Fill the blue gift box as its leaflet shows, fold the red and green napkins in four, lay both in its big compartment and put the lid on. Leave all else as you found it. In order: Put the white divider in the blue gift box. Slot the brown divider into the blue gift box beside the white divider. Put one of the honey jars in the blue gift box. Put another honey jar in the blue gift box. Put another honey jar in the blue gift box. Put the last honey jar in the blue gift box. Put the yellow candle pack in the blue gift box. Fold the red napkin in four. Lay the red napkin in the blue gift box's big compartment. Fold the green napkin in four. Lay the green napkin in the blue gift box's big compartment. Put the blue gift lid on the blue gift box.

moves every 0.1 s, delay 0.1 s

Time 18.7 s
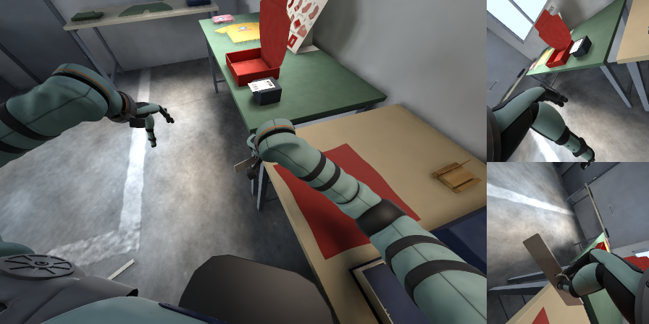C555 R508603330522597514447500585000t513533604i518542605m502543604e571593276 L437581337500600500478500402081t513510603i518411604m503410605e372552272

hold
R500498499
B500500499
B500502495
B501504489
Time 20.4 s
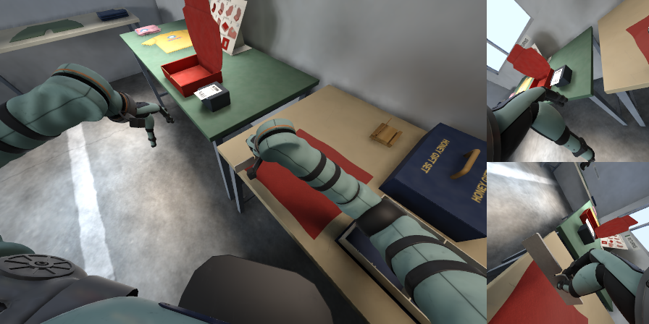C555 R508603331522597514447499585000t513533604i518542605m504544604e570593278 L437581337500600500478500402081t513510603i518411604m503410605e372552269

B505523427
B505524424
B505525422
B506526420
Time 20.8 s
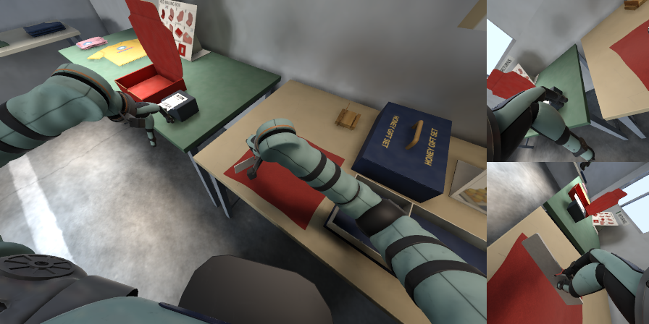C555 R508603331522597514447499585000t513533604i518542605m504544604e570593278 L437581337500600500478500402081t513510603i518411604m503410605e372552268

B506526418
B506526417
B506527416
B506527416
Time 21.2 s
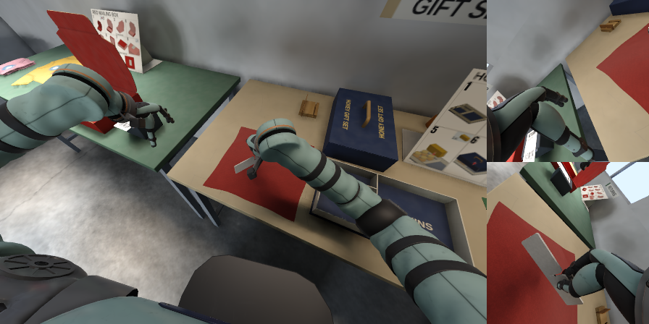C555 R508603331522597514447499585000t513533604i518542605m504544604e571593276 L437581337500600500478500402081t513510603i518411604m503410605e372552272

B506527416
B506527416
B506527417
B506526418
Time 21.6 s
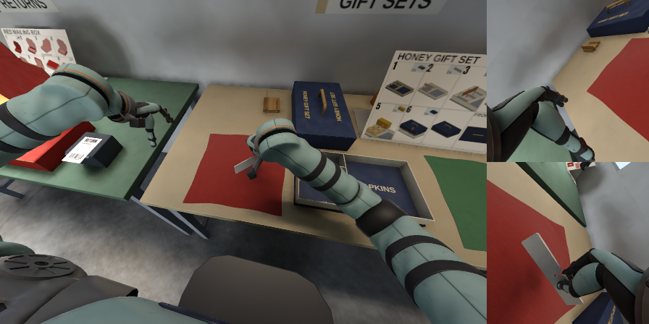C555 R508603331522597514447499585000t513533604i518542605m504544604e570593278 L437581337500600500478500402081t513510603i518411604m503410605e372552268

B506525420
B506525421
B506524424
B505523427
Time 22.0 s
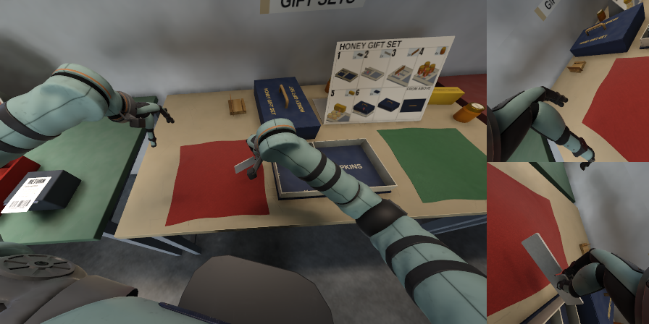C555 R508603330521597514447499585000t513533604i518542605m504544604e570593278 L437581337500600500478500402081t513510603i518411604m503410605e372552268

B505522430
B504522433
B504520437
B504519441
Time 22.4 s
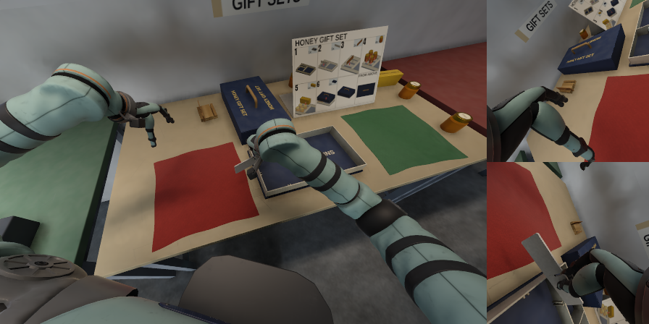C555 R508603330521597514447500585000t513533604i518542605m504544604e570593277 L437581337500600500478500402081t513510603i518411604m503410605e372552269

B504517446
B503516451
B503515455
B502513460
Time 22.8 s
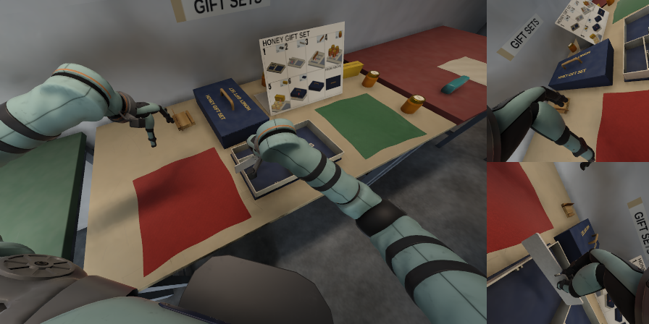C555 R508603330522597514447500585000t513533604i518542605m504544604e571593277 L437581337500600500478500402081t513510603i518411604m503410605e372552269

B502511466
Rt505527486m500491495 B502509471
B501507477
B501505483
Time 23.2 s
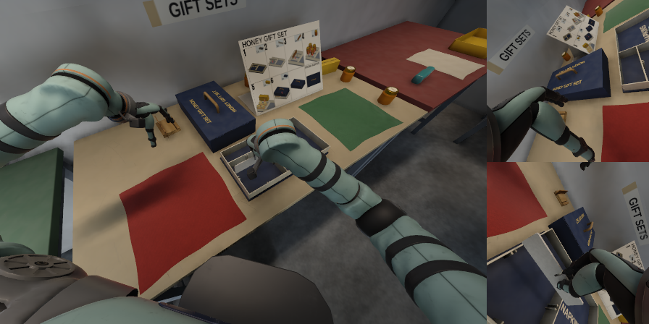C555 R508603330522597514447500585000t513533604i518542605m502543604e571593276 L437581337500600500478500402081t513510603i518411604m503410605e372552271

B501504488
hold
hold
hold
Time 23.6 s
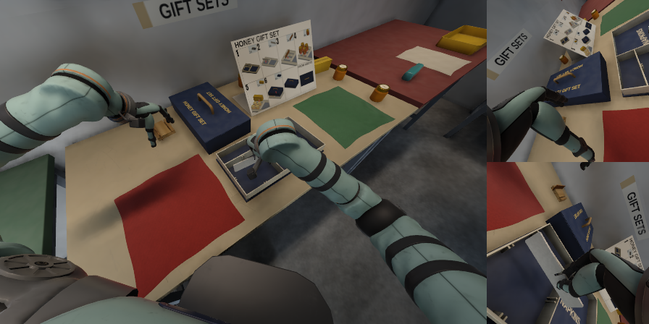C555 R508603330522597514447500585000t514533604i518543605m501543604e571593276 L437581337500600500478500402081t513510603i518411604m503410605e372552272

hold
hold
hold
R506499497500501500500t503527487i498480490
R511499495500502500500
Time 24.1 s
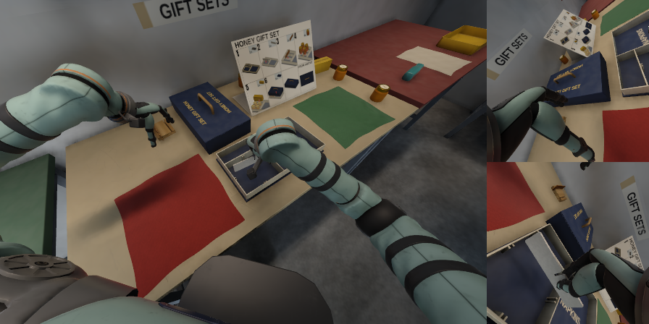C555 R508603330522597514447500585000t514533604i518543605m501543604e571593276 L437581337500600500478500402081t513510603i518411604m503410605e372552272

R510503495
R505507497
R502505498
hold
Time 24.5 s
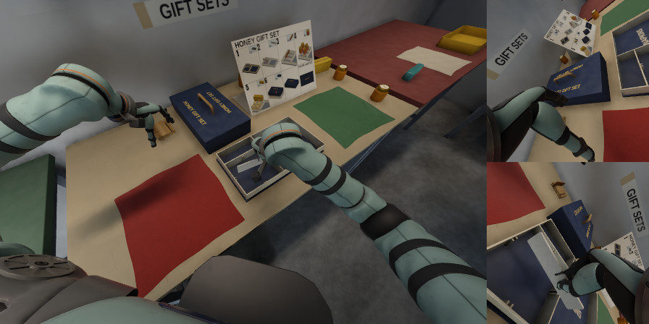C555 R511605329522597513449500586000t514533604i517543606m501542603e573595274 L437581337500600500478500402081t513510603i518411604m503410605e372552272

hold
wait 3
R502499499
Rt502527486
R502499499
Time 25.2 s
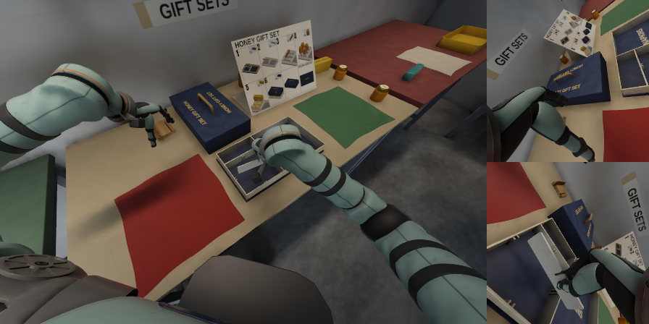C555 R512606329522597513449500586000t514533604i517543606m501542603e574595274 L437581337500600500478500402081t513510603i518411604m503410605e372552272

hold
hold
R497499499500496501500
R493499499500492502500
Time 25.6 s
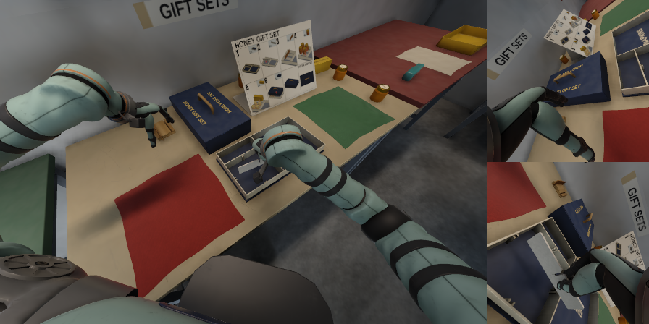C555 R512606329522597513449500586000t513533604i517543606m501542604e574595274 L437581337500600500478500402081t513510603i518411604m503410605e372552272

R491500499500490503500
R491501500500489503500
R494504500500492502500
R498506499500496501500
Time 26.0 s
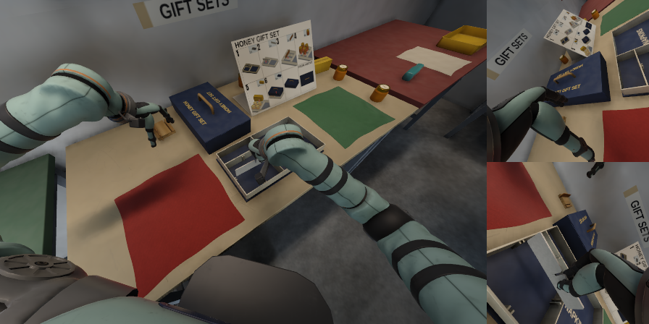C555 R508607330516597516437498578000t513533604i517543606m501542604e575595274 L437581337500600500478500402081t513510603i518411604m503410605e372552272

hold
R500500498
hold
hold
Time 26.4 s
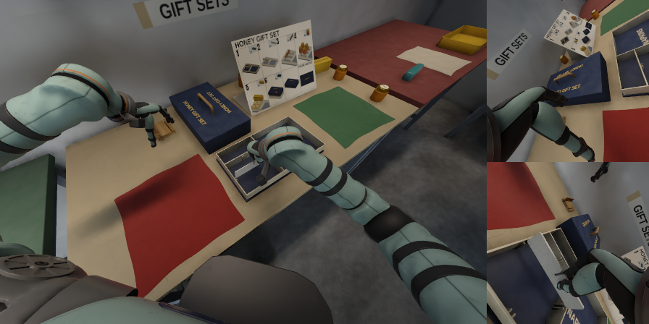C555 R507609330515597516435498576000t513533604i517543606m501542604e575595273 L437581337500600500478500402081t513510603i518411604m503410605e372552272

hold
R501500499500500501500
R500501499500500502500t501527486i499479489
R500502499
R501503499
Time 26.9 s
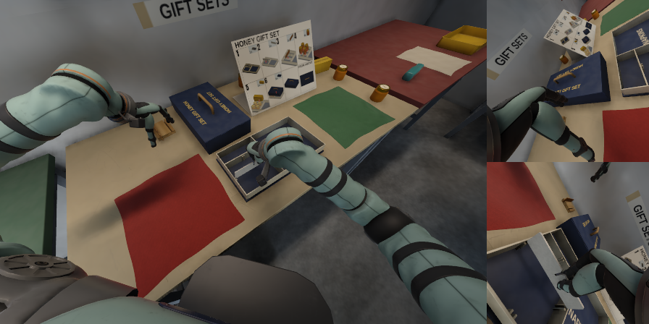C555 R507610330514598516435497576000t513533604i517543606m501542604e576596272 L437581337500600500478500402081t513510603i518411604m503410605e372552272

R501504499
R500504499
R501504499
R501504499
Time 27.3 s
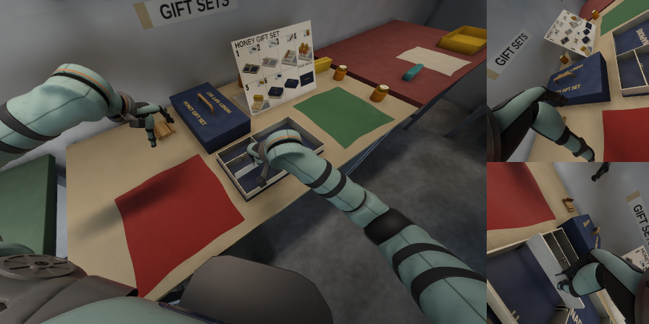C555 R507611330514598517435496576000t512533604i517543606m501542603e576597272 L437581337500600500478500402081t513510603i518411604m503410605e372552272

hold
hold
R501498499
R501493499
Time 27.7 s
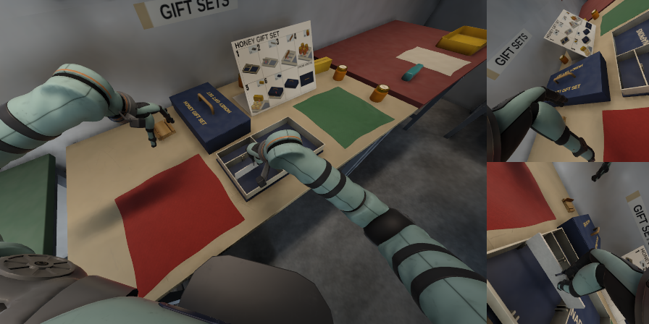C555 R507611330513598517435496576000t512533604i517543606m501542603e576597272 L437581338500600500478500402081t513510603i518411604m503410605e372552273

hold
R501495499
R501497498
hold
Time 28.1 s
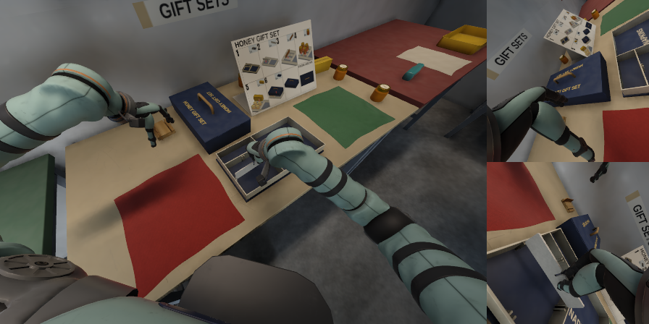C555 R507609330514598516435497576000t512533604i517543606m501542604e576596272 L437581337500600500478500402081t513510603i518411604m503410605e372552272

hold
hold
R500496499500501500500
R500493499501502500500
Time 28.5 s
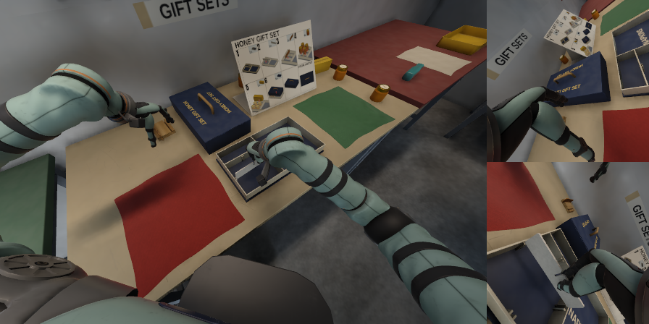C555 R507609330514598516435497576000t512533604i517543606m501542604e576596272 L437581337500600500478500402081t513510603i518411604m503410605e372552272

R501495499501503500500
R501498499501503500500
R500501498501502500500
R500503498
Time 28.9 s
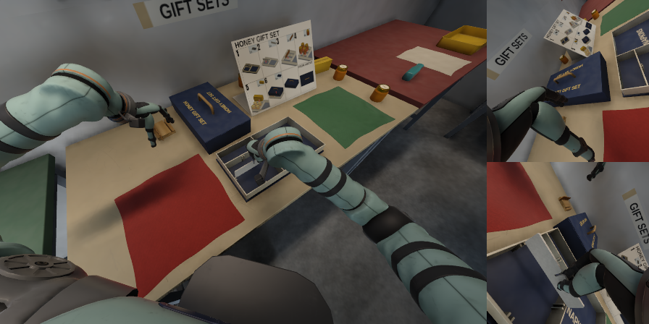C555 R507609330514597517438496578000t512533604i517543606m501542604e575596273 L437581337500600500478500402081t513510603i518411604m503410605e372552272

R501502499
hold
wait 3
R500499499
R500500499500501500500
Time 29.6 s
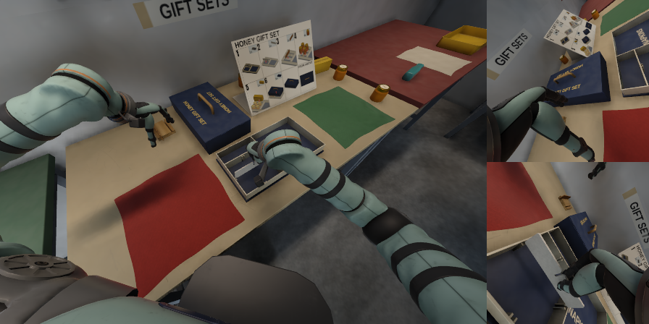C555 R507609330514597517438495578000t512533604i517543606m501542604e575596272 L437581337500600500478500402081t513510603i518411604m503410605e372552272

R501502499
R501503499
R501504499
R501504499
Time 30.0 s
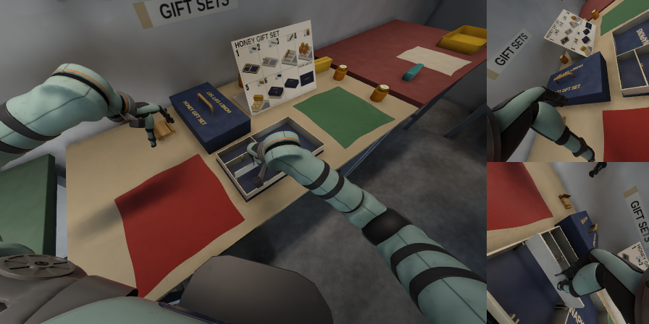C555 R507611330515597517439496579000t512533604i517543606m501542604e575597272 L437581337500600500478500402081t513510603i518411604m503410605e372552272

hold
hold
hold
R500503498
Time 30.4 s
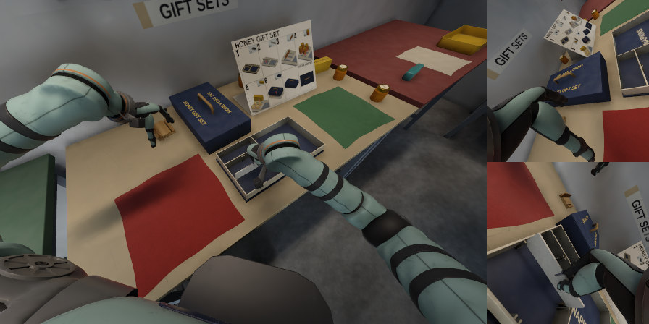C555 R507612330515597517439496579000t512533604i517543606m501542604e575597271 L437581337500600500478500402081t513510603i518411604m503410605e372552272

R500508498
R501509499
R501508499501499500500
R500508499
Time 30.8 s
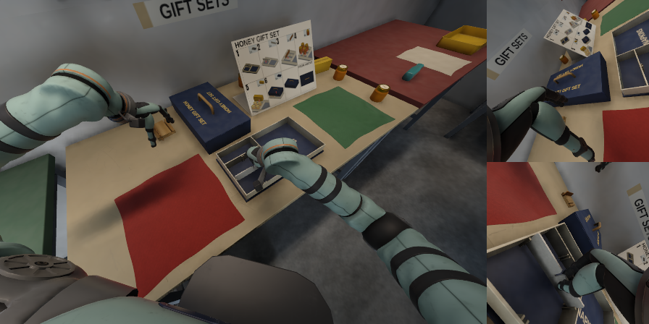C555 R507616330515597517438495579000t512533604i517543606m501542604e576599270 L437581337500600500478500402081t513510603i518411604m503410605e372552272

R500507498500500500500
R501503498
R501500499
hold
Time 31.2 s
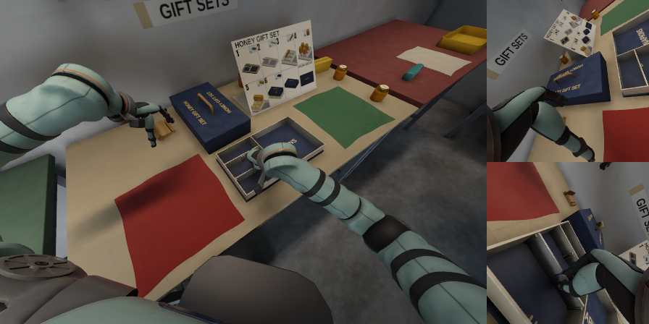C555 R507619330515597517438495579000t512533604i517543606m501542604e576600269 L437581337500600500478500402081t513510603i518411604m503410605e372552272

hold
Rt501521490i499484492m502494497 L493498508500504500500t500498501i500502501m500503500
Rt500508498i500494498m501498500 L484498519500509500500t500492501i500508501m500508500
Rt500499500i500501500m500501500 L475498529500513500500t500489501i500511501m500512500
R501498499t500499500i500501500 L469497536501516500500t500488500i500512500m500512500e507523509
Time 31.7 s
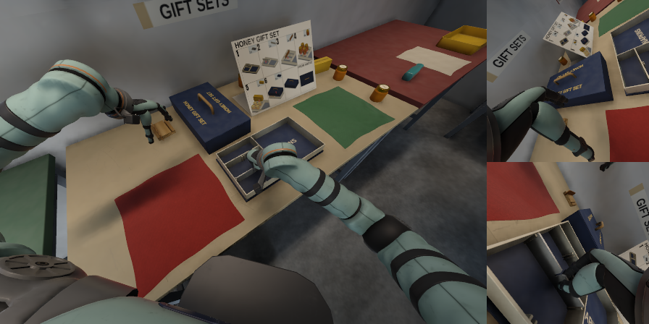C555 R507619330515597517438495579000t512533604i517543606m502543604e575600269 L433581342500600499472499404081t513508604i518414605m503414605e372555272

R501498499t500499499i500502500m499502499 L467497539501518500500t500488500i500511500m500512500e511521516
R501497499t500499500i500503500m499503500 L467497540501518501500t500488500i500511500m500512500e515515523
R501492499t500495499i500509500m499506500 L467496540501517501500t500486500i500512500m500512500e519509529
R501487498t500494500i500512500m501506501 L468496539501517501500t500488500i500511500m500512500e524504535
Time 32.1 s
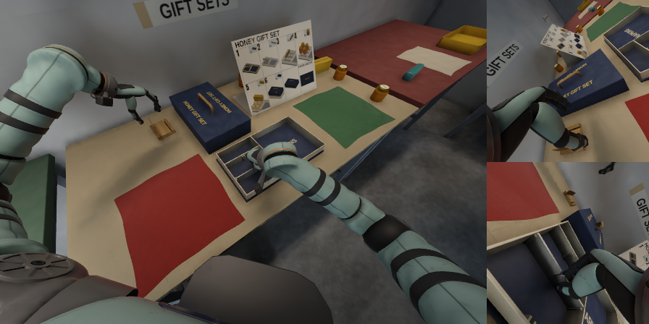C555 R507618330515597517438496579002t513530605i517543606m501545604e576600269 L419581359501600499448500415052t513493605i518429606m503429605e377562278

R500482498t500496499i500510498m501505501 L467497539501518501500t500496500i500502500m500501500e529498540
R500480499t500499500i500504499 L468499538501517501500t501488498i500507499m500504499
R500483499t500501500m502502501 L474510532501514501500t500498500i500503500m500503500
R501487499i501498501 L481521524501511502500t500494499i500506499m500504499
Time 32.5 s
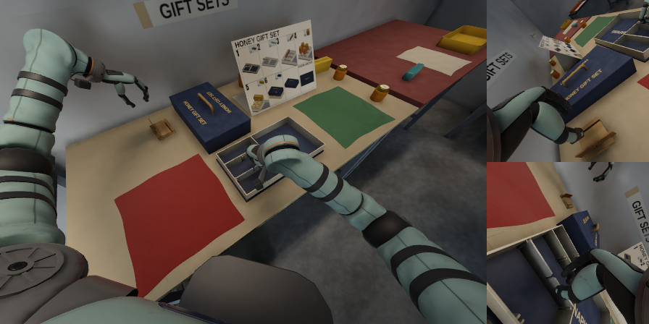C555 R507612329515597517438495579015t512525604i517554605m502551605e575597271 L404580376501600499427500431033t513482604i518438605m503437605e389561294

R501492499 L490530512501506502500t501486496i500512497m500507498
L497534503t500502500i500499500m500501500
L499536499m500499501
R500498498 L500535498500500501500
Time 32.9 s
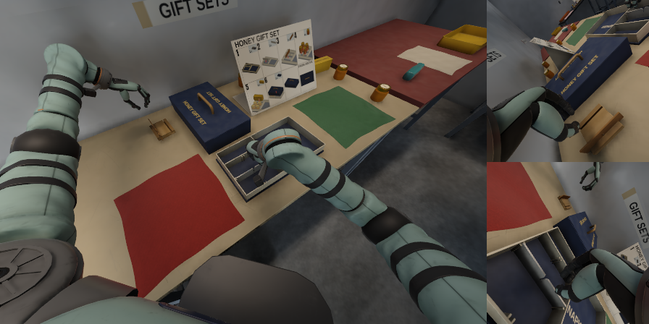C555 R507608329515597517438495579013t512526604i518552606m503552605e574596272 L399596383500600500420500440018t513474603i518445604m504443604e398563302

L501531498
L501523498
L502512498
hold
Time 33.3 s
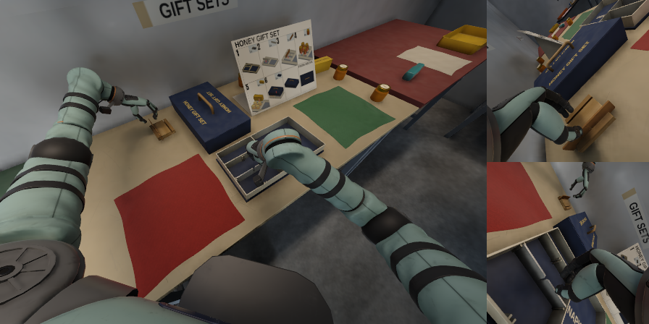C555 R507608329515597517438495579013t512526604i518552606m503552605e575596272 L399609383500600499420500440028t513480604i518441605m503441605e400567302

hold
hold
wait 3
L502496497
L502495496
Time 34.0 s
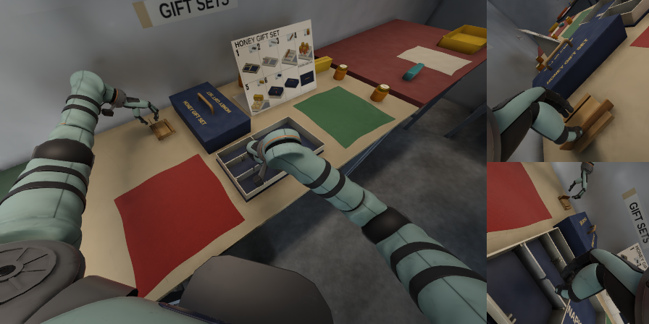C555 R507608329515597517438495579013t512526604i518552606m503552605e575596272 L398609383500600500420500440028t513481604i518440605m503441605e400567302

hold
hold
hold
L503508498501498500500t500496500i500504500m500505500
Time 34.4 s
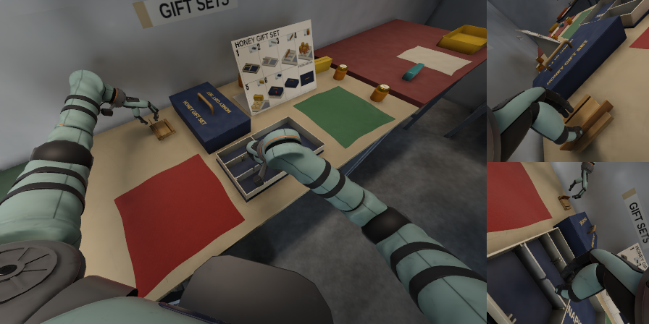C555 R507608329515597517438495579013t512526604i518552606m503552605e575596272 L399608383500600500420500440028t513481604i518440605m503441605e399568301

L503517498501497500500
L502519498i500504500m500505500
L502517498t500497500i500505500m500505500
L501509498t500497500m500505500
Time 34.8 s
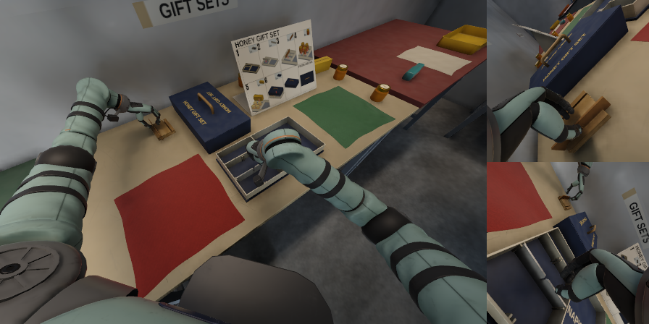C555 R507608329515597517438495579013t512526604i518552606m503552605e575596272 L399615383500600500422500438020t513477604i518444605m504445605e399571300

L501501498i500505500m500505500
Lt500497500i500505500m500505500
Lt499497500i500505500m500505500
Lt499497500i500505500m500505500
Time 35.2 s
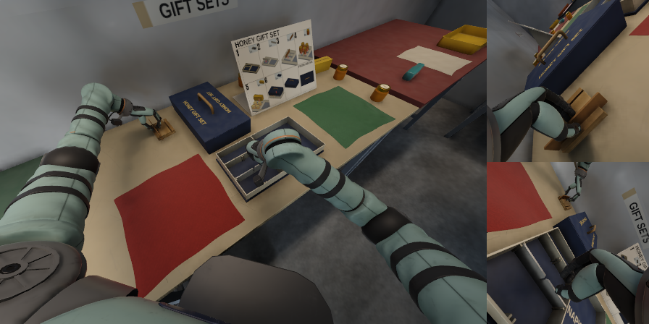C555 R507608329515597517438495579013t512526604i518552606m503552605e575596272 L399618383500600500422500438012t513475604i518450605m504451605e400572301

L501498498t500497500i500505500m500505500
Lt500496500i500505500m500504500
Li500505500
Lt500496501
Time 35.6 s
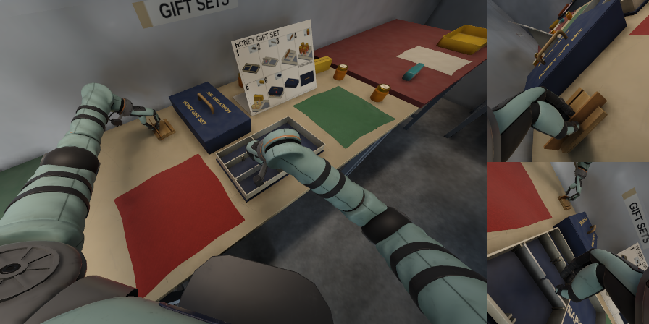C555 R507608329515597517438495579013t512526604i518552606m503552605e575596272 L399618383500600500422500438002t513471604i518456606m503457606e400572301

Lt501492497i499506497m500504498
Lt502482492i499512494m500507496
Lt503474486i498517490m501510494
Li498516491
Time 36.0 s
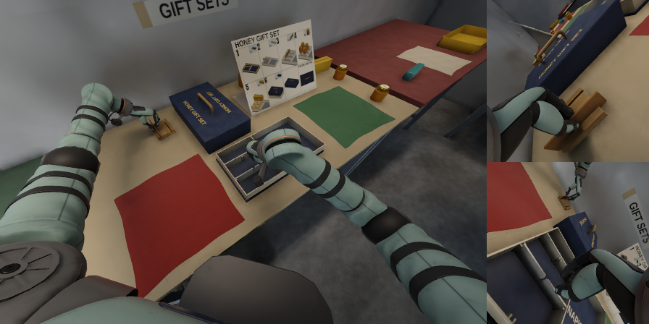C555 R507608329515597517438495579013t512526604i518552606m503552605e575596272 L399618383500600500422500438000t513469604i518458605m503458605e400572301

Li496516492m501510495
R502498498 L501495498t503475488
R507497497500502501500 L501484498
R514495495499504501500 L502471497
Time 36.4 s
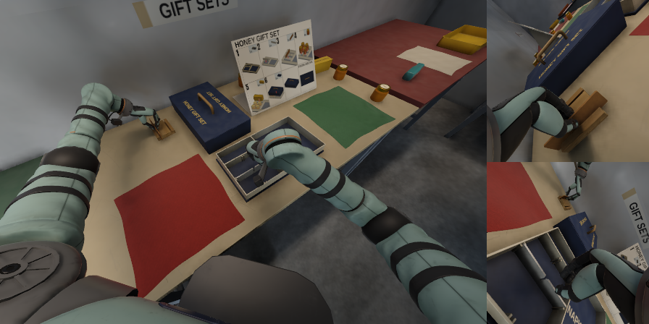C555 R507608329515597517438495579013t512526604i518552606m503552605e575596272 L399617383500600500422500438000t513468603i518458605m503458605e400572301

R522492491499506502500 L504458496
R528491489499508502500 L509452494
R532491488498509503500 L523460486
R533490488498509503500 L538476479
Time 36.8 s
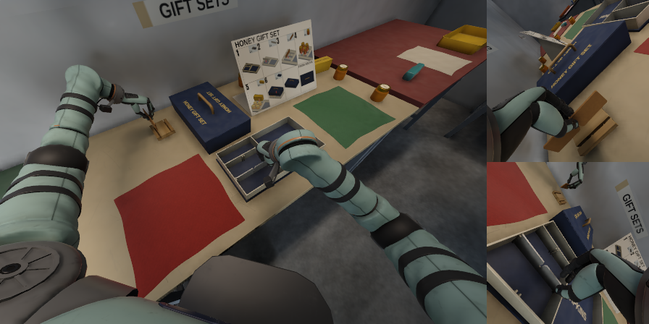C555 R516606326514598515446495584013t512526604i518552606m503552605e580598269 L401602382499600500422500438000t513468604i518458605m503458605e396568299

R533489488498509502500 L546489474500501500500
R534489488498510502500 L549496473500502499500
R534490488498510503500 L550499473
R534490488498510503500 L549499473
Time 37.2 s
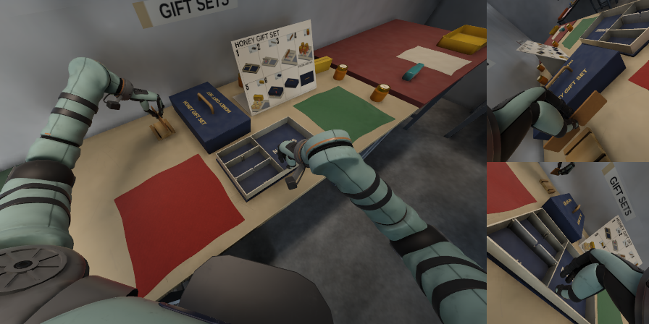C555 R530602321511599510458495591013t512526604i518552606m503552605e590598264 L419595372499600501421499438000t513468604i518458605m503458605e389572291

R534490488498509503500 L549499473499502499500
R534490488498509503500e521496485 L550499473
R534490488498510502500e520494485 L550500473
R534490488498510502500e521492485 L549499474500501499500
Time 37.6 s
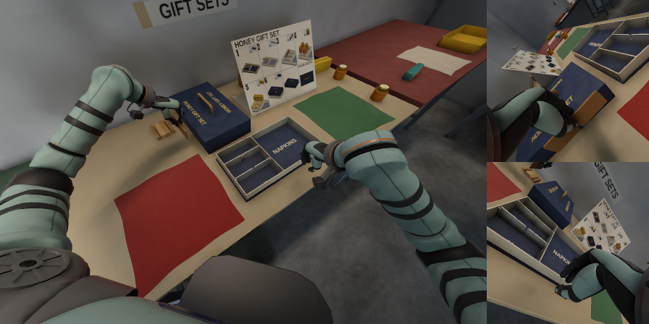C555 R544598316507600506472496596013t512526604i518552606m503552605e599597257 L441596361499600500420499440000t513468604i518458605m503458605e388575288

R534490488498509503500e522491483 L549499474500502499500
R533490488498509503500e522490483 L549499474
R531490488498509503500e519490483 L549498474500501499500i498517491m502511494
R528491490498508502500e516491484 L549498473500502499500
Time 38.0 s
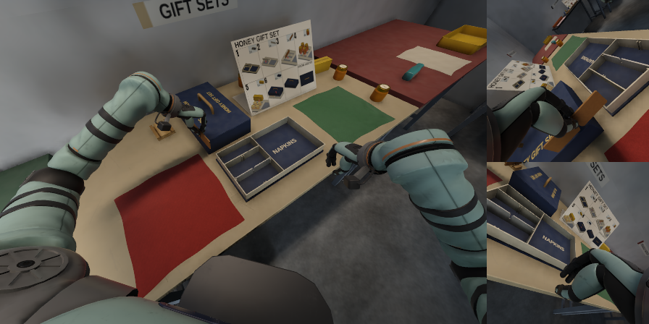C555 R559594311503600503486498599013t512526604i518552606m503552605e609593249 L462596350499600501419500441000t513468604i518458605m503458605e392577292

R521493492498506501500e512493487 L549498473
R514495494499504501500e508495492 L548499474
R507497497e504498496 L548499474500501499500
R502498499 L548499474500502499500
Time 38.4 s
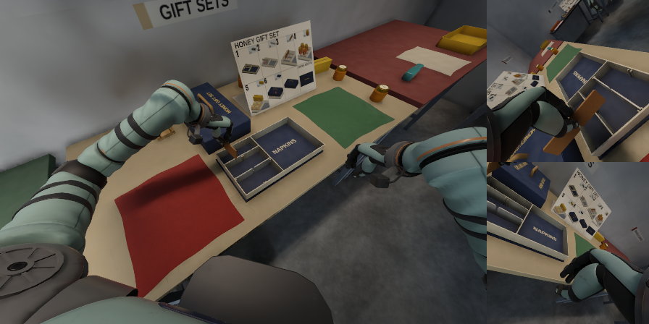C555 R568592308500600500496500600013t512526604i518552606m503552605e615590243 L483596339500600501418500442000t513468604i517458605m502459605e402580299

L544504476
L538511478
L523518486500501500500
L508520494e508519492
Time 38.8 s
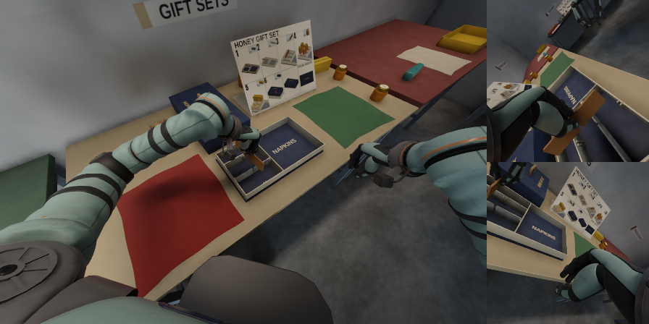C555 R569592308500600500496500600013t512526604i518552606m503552605e615589243 L503599329500600501417500444000t513468604i517458605m502459605e416583305

L500513498
hold
hold
hold
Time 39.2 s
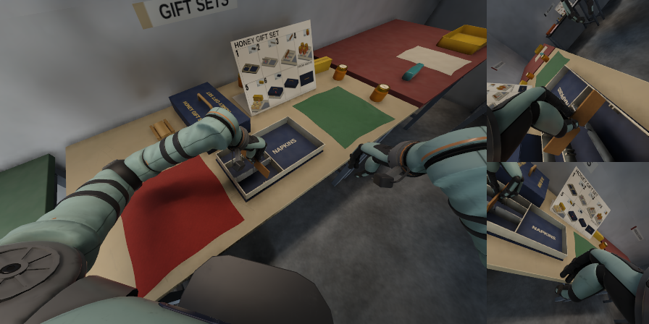C555 R569592308500600500496500600013t512526604i518552606m503552605e615589243 L505605327500600501417500444000t513468604i517458605m502459605e418588303

hold
L499499500
R498499499 L498500500
L498499500
Lt502475488m502510493
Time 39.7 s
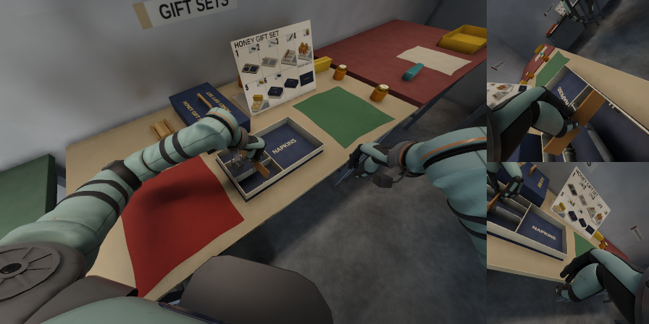C555 R569592308500600500496500600013t512526604i518552606m503552605e615589243 L505605328500600501417500444000t513468604i517458605m502459605e417588302

hold
hold
L498500498502502497500m500510494
L497501498504504493500
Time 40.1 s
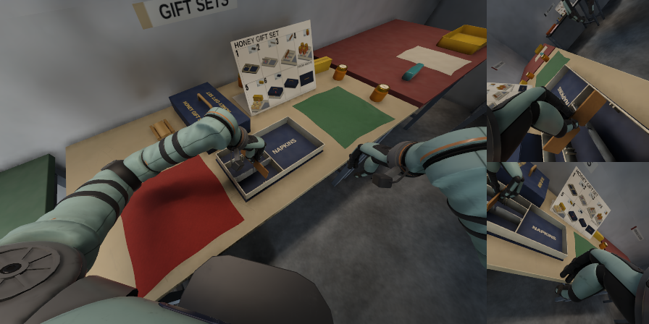C555 R569592308500600500496500600013t512526604i518552606m503552605e615589243 L504605328502600502416502445000t513468604i517458605m505459605e416589301

L496501498504505492500
L496502497504506492500
L498505497503504495500
L499507499
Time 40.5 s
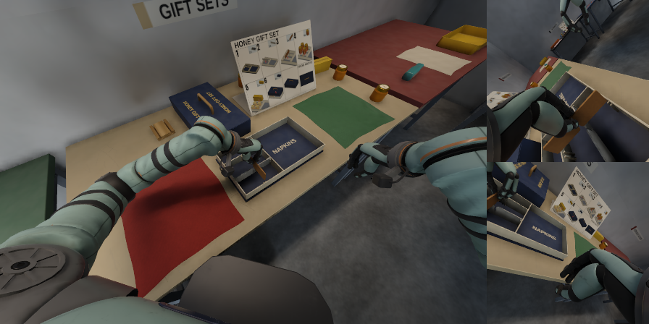C555 R569592308500600500496500600013t512526604i518552606m503552605e615589243 L504607327512599507413514452000t513468604i517458605m505459605e412594295

L500504499
hold
hold
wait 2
L500498499501498499500
